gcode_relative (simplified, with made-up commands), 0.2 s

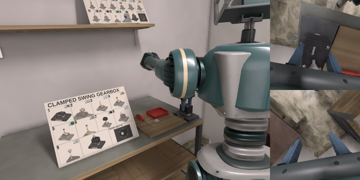R 393 -230 178, -1 0 -100, -2 100 0, 70. L 472 75 65, 0 0 -100, -56 83 0, 50. Base. Camera -550 346 530, 95 6 -30, 5 -100 -6

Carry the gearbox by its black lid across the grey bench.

T2 G91 G1 X-0.1 Y0.1 Z-3.0 A0.0 B0.0 C0.0 S39.6
